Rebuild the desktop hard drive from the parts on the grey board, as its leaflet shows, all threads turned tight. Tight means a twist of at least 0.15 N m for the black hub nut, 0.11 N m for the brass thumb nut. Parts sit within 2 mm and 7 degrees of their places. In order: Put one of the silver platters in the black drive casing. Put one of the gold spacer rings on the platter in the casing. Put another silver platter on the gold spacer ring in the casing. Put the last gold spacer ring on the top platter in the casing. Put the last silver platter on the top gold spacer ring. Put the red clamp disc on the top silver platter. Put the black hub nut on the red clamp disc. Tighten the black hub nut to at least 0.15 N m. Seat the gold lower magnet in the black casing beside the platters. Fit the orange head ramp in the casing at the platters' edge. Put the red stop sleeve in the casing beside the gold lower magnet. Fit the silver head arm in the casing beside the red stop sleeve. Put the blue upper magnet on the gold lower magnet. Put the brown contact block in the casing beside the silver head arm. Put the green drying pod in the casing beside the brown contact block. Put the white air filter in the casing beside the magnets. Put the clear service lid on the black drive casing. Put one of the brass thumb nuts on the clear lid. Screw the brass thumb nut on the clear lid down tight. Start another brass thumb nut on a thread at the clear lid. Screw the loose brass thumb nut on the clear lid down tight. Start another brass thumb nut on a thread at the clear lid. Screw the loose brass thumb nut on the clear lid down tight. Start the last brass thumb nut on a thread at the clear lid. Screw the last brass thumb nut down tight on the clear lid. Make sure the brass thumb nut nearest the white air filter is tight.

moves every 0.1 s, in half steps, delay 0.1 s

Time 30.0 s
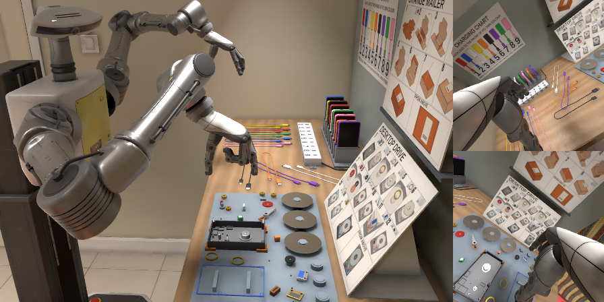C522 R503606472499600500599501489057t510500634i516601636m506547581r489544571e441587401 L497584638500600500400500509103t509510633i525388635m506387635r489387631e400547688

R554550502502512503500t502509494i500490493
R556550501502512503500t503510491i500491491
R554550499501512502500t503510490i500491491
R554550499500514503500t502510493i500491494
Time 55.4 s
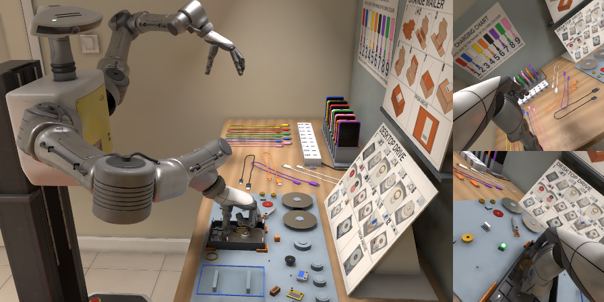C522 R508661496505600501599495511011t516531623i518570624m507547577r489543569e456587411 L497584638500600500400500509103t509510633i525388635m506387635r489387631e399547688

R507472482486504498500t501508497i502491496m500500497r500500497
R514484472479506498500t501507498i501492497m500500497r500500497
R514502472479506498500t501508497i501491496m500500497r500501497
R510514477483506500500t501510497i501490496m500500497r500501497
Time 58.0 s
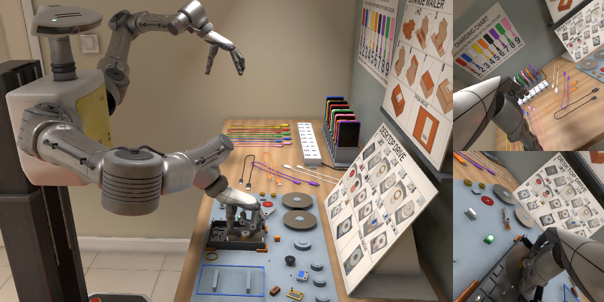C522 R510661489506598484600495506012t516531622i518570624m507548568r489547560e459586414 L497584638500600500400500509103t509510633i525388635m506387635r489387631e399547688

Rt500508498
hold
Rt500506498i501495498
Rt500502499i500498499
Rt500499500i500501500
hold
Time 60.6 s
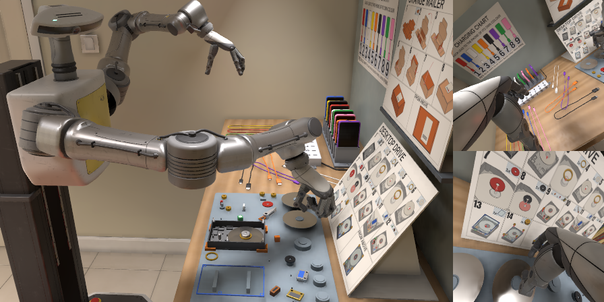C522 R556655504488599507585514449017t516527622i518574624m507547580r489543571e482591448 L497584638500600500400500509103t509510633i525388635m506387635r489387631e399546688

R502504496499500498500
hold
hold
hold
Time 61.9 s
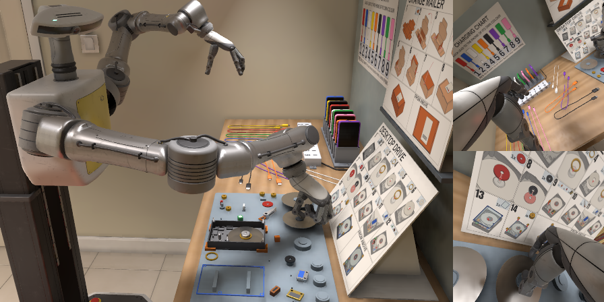C522 R555661505489599506585513449017t516527622i518574624m507547580r489543571e482593448 L497584638500600500400500509103t509510633i525388635m506387635r489387631e399546688

R491504504
R495504504500500500500
R497502502497500492500i500498499
R495500504491500484500
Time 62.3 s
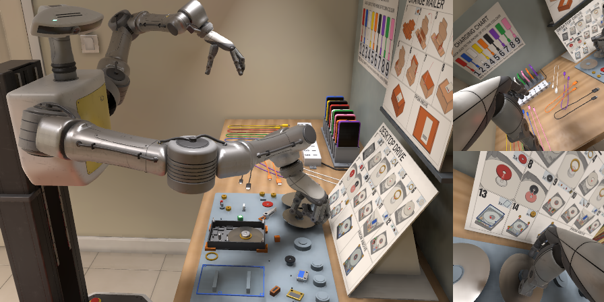C522 R554661506490599506585512449018t516528622i517577625m507547580r489543571e482593448 L497584638500600500400500509103t509510633i525388635m506387635r489387631e399546688

R494500502487500480500i500496498
R496500501486500478500i500495498
R497500502487500480500t500499501
R497502502488500481500i501493498
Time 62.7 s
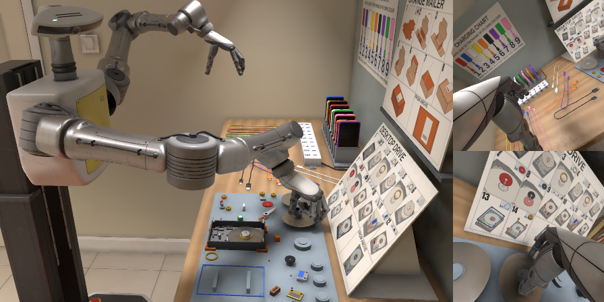C522 R553661506503600499586497449019t516528622i517578624m507547580r489543571e482591448 L497584638500600500400500509103t509510633i525388635m506387635r489387631e399546688

R498502501492500486500
Ri500500501
Rt500498500i500502501
hold
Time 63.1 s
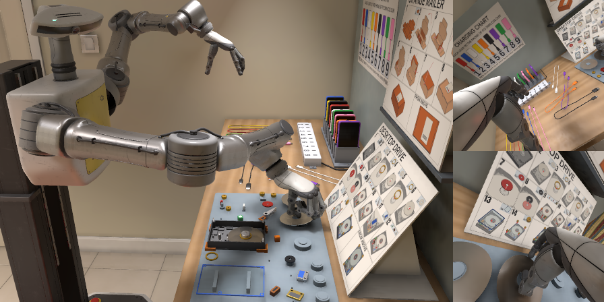C522 R553660506512599493585486449016t516528622i518573623m507547580r489543571e482590449 L497584638500600500400500509103t509510633i525388635m506387635r489387631e399547688

Rt500502500i500498500
Rt501505500i501495500
hold
Rt500501500i500499500
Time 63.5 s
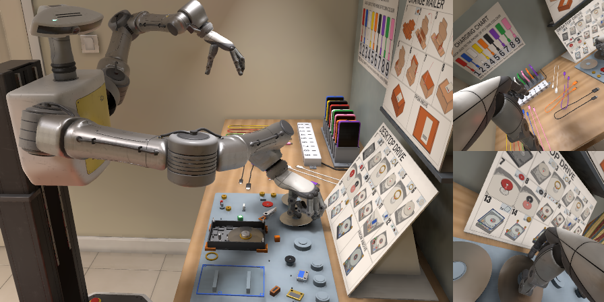C522 R553660506512599493585486449015t516529622i518572624m507547580r489543571e482590449 L497584638500600500400500509103t509510633i525388635m506387635r489387631e399547688

Rt500503499i500496498m500500499r500500499
Rt500506499i500493497m500500496r500500497
Rt500506499i501493497
R502500499m500500497r500500497
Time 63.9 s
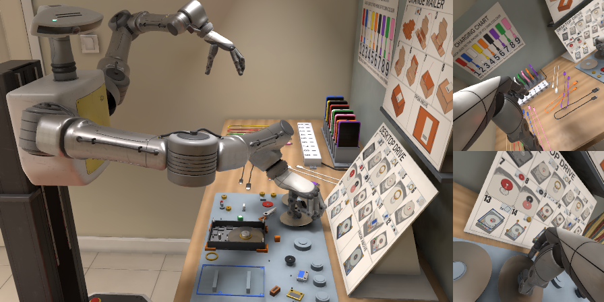C522 R553660506512599493585486449015t516529622i518572624m507547578r489544570e482590449 L497584638500600500400500509103t509510633i525388635m506387635r489387631e399547688

R500494497m500500497r500500497
R502486496m500500497r500500497
R503480498
R502474499t501507498m500500497r500501497
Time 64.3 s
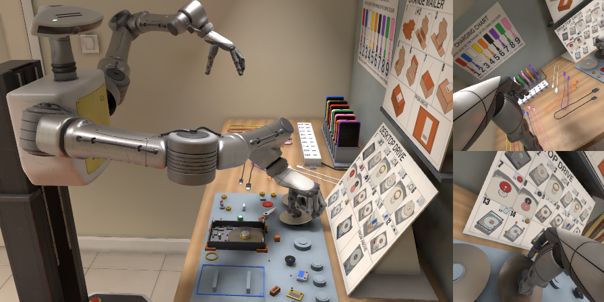C522 R553658506512599493585486449015t516528623i518572624m507548573r489544565e482589448 L497584638500600500400500509103t509510633i525388635m506387635r489387631e399547688

R502472499
R503480498t501507498m500500497r500501497
Rt501507498m500500497r500501497
hold
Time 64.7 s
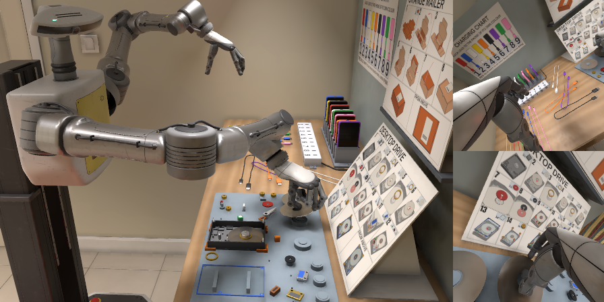C522 R553653506512599493585486449015t516528623i518572624m507548571r489545563e482586448 L497584638500600500400500509103t509510633i525388635m506387635r489387631e399546688

hold
Rt501507498m500501499r500501499
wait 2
R488502491
R471500482501500502500
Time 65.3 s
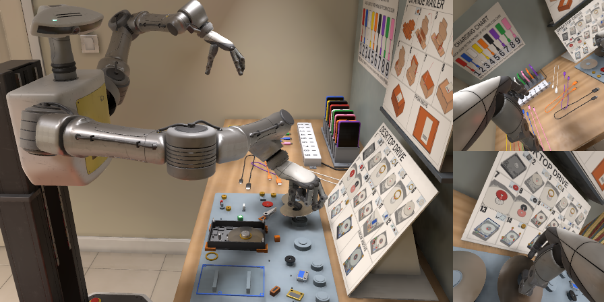C522 R553653506512599493585486449016t516528623i518572624m507549568r489546560e482586448 L497584638500600500400500509103t509510633i525388635m506387635r489387631e399547688

R444500465502500503500
R417500450
R396502438502500506500e460488427
R388502434503500508500e454488425
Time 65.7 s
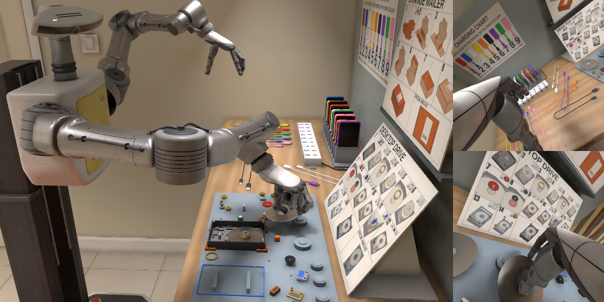C522 R542652500512599494585487449016t516528623i518572624m507549568r489546560e478584438 L497584638500600500400500509103t509510633i525388635m506387635r489387631e399546688

R397508440e456494435
R412514449502502506500
R442516466
R467518480
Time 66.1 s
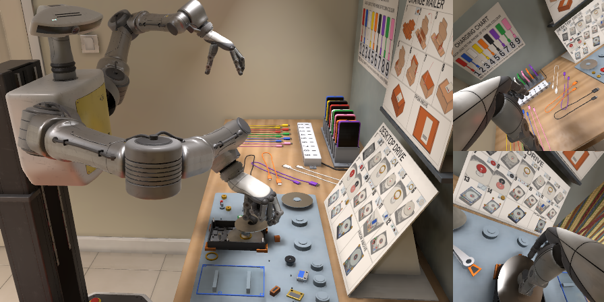C522 R521653489509599496585490449016t516528623i518572624m507549568r489546560e467583423 L497584638500600500400500509103t509510633i525388635m506387635r489387631e399546688

R490512490
R498508494500500503500
hold
hold
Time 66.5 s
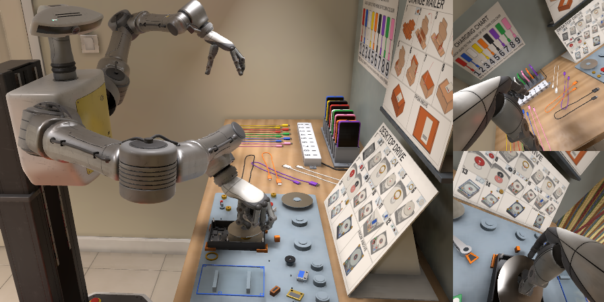C522 R517655486507600496585491449016t516528623i518572624m507549568r489546560e465583420 L497584638500600500400500509103t509510633i525388635m506387635r489387631e399546688

R502502499
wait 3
R503506498
R502510496503500500500
R502514496
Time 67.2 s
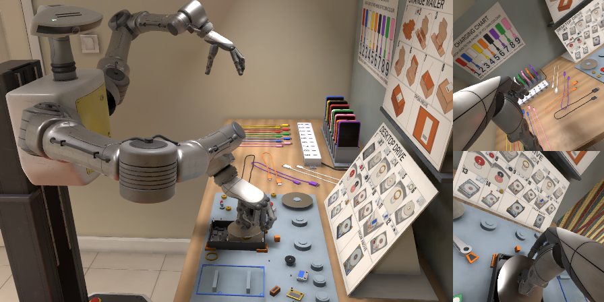C522 R517655486507600496585492449016t516528623i518572624m507549568r489546560e465584420 L497584638500600500400500509103t509510633i525388635m506387635r489387631e399546688

R502516496
R503516498
R502512499
hold
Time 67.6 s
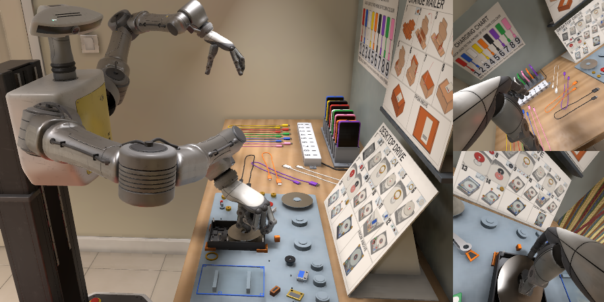C522 R517657486507600497585492449016t516528623i518572624m507549568r489546560e465585420 L497584638500600500400500509103t509510633i525388635m506387635r489387631e399546688

R502504499
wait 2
Rt500504499i500497499
Rt500500501i500499500
Rt500499500i500501500
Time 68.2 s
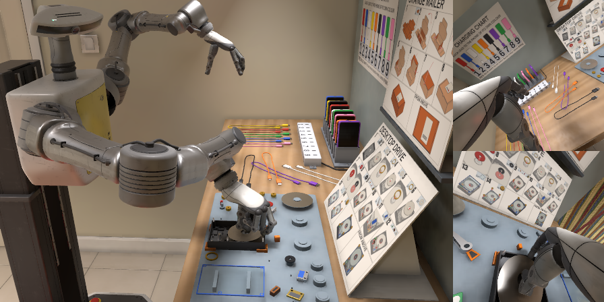C522 R517658486507600497585492449016t516528623i518572624m507549568r489546560e465585420 L497584638500600500400500509103t509510633i525388635m506387635r489387631e399546688

hold
Rt500498500i500502500
Rt500498500i500502500
Rt499496500i499503500
Rt499495500
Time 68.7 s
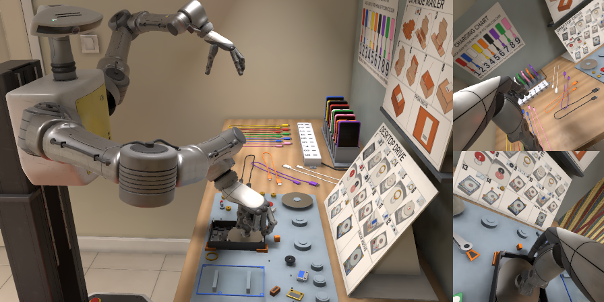C522 R517658486507600497585492449017t516528623i518573624m507549568r489546560e465585420 L497584638500600500400500509103t509510633i525388635m506387635r489387631e399546688

Ri500502500
Rt499496500
R500502497
R500498497
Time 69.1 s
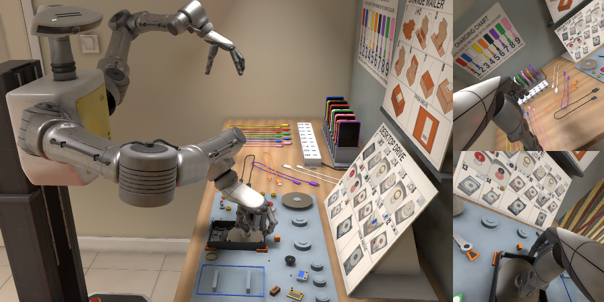C522 R517658486507600497585492449022t515524622i517576624m507549568r489546560e465585420 L497584638500600500400500509103t509510633i525388635m506387635r489387631e399546688

R490490490500496500500
R473480480500492500500t500501500m500499504r500499504
R447478462501486502500t501503500m500498507r500499506 L502500496
R418484444501482504500m500498508r500499507
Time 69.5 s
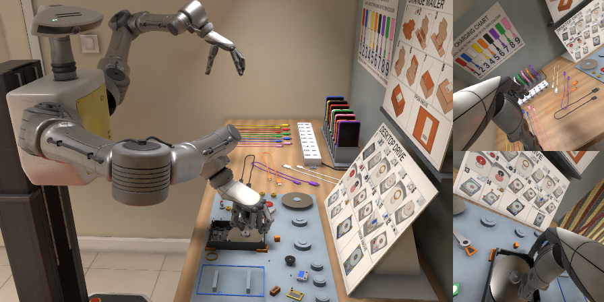C522 R513655484507600497587492452023t515522622i517576624m507548570r489546562e462583417 L497584638500600500400500509103t509510633i525388635m506387635r489387631e399546688

R401498434501478504500m500500507r500499506
R399514436500478503500m500500505r500499505
R418524447500480503500r500499504
R444526462501486504500m500500502
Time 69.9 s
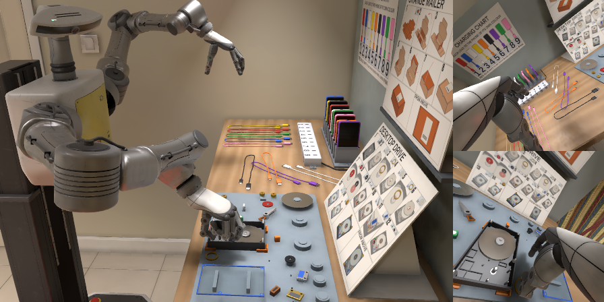C522 R493654472507600498594493466020t515525622i517576624m507547579r489544570e444577403 L496584638500600500400500509103t509510633i525388635m506387635r489387631e399546688

R472520479501492504500
R490512490
hold
hold
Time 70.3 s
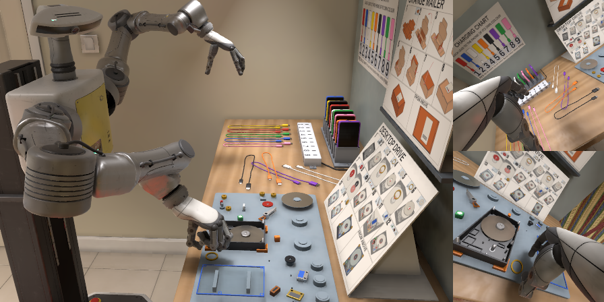C522 R487657468505600498595495471020t515525622i517576624m507547580r489544571e435576398 L497584638500600500400500509103t509510633i525388635m506387635r489387631e399546688

hold
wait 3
R503508500
R505512504
R506520508
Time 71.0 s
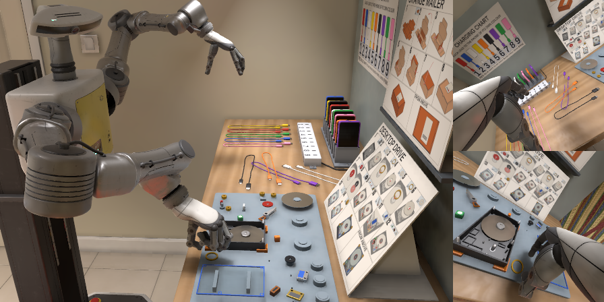C522 R487658468505600498595495471020t515525622i517576624m507547580r489544571e435577398 L497584638500600500400500509103t509510633i525388635m506387635r489387631e399546688

R507524510
R506528508
R504528505
R503522500
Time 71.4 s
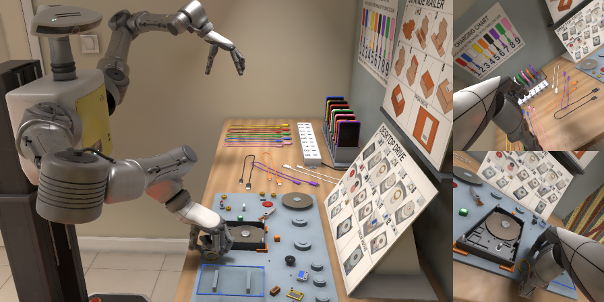C522 R488662471505600498595495471020t515525622i517576624m507547580r489544571e439580399 L497584638500600500400500509103t509510633i525388635m506387635r489387631e399546688

R503516498
R502510496
hold
hold
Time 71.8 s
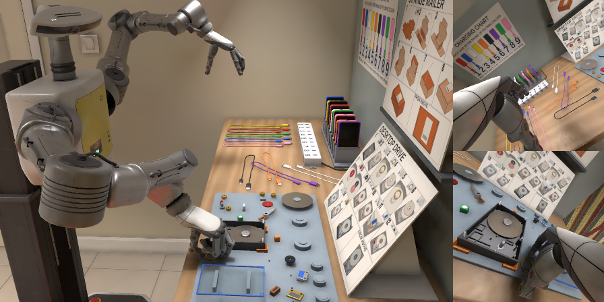C522 R488664471505600499595495471020t516525622i517576624m507547580r489544571e440582400 L496584638500600500400500509103t509510633i525388635m506387635r489387631e399546688

hold
Rt500503501i500496500
Rt500504501i500495500
Ri500495500
Rt501505500i501495500
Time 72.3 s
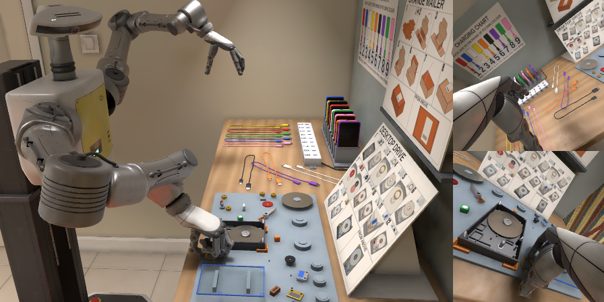C522 R488664471505600499595495471017t516526622i518573624m507547580r489544571e440582400 L496584638500600500400500509103t509510633i525388635m506387635r489387631e399546688

Rt501505500i501495500
Rt501505500i501495500
Rt500502500i499500500
Rt500505499i500495498m500500499r500500499
R500504497m500500497r500500498
R500500497t500506499i501494498r500500497
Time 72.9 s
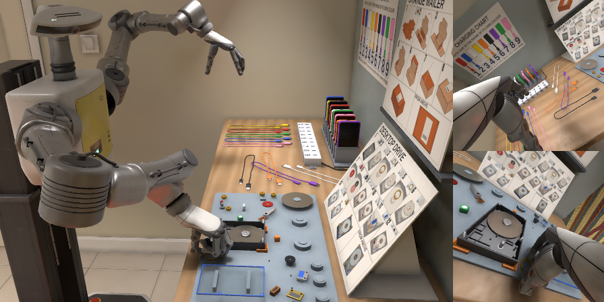C522 R488664471505600499595495471013t516529622i518569624m507547580r489544571e440582400 L497584638500600500400500509103t509510633i525388635m506387635r489387631e400546688

R504488499t500506499m500500497r500500497
R510470503t500507498i501493497m500500497r500500497
R521454514496500501500t500508498i501492497m500500497r500501497
R537442530491500502500t501509498m500500497e558470537
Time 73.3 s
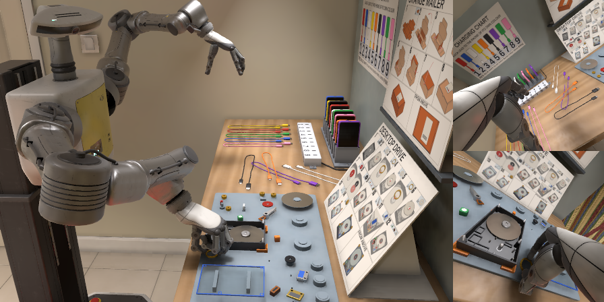C522 R489661471505600498595495471012t516529622i518569624m507547576r489544567e440580400 L497584638500600500400500509103t509510633i525388635m506387635r489387631e399546688

R558450547488500504500t501509497i502491496r500501498e586476561
R573470560486500505500t501510497i502490496m500501497r500501497
R576500565485500506500t500507498i501493497m500500497
R570524560485500504500t500507498m500500497r500501497
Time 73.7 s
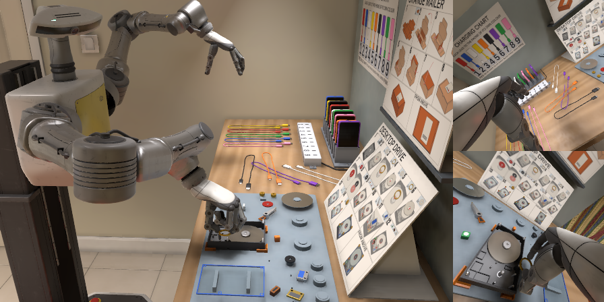C522 R497652478503600492595495471012t516530622i518569624m507547573r489545565e453577409 L496584638500600500400500509103t509510633i525388635m506387635r489387631e400547688

R551538544490500503500t500507498i501492497m500501497
R531536524493500500500t501509497i502490496r500501498
R514526509t501510497i502489496
Rt501509497i502490496m500500499
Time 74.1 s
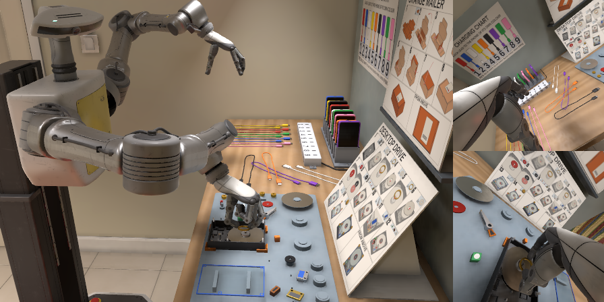C522 R509656489500598483596495471013t516530622i518569624m507548569r489546561e467581423 L497584638500600500400500509103t509510633i525388635m506387635r489387631e400547688

R503506498t500507498i501493497m500500499
Rt500507498
Rt500507498
Rt500507498
hold
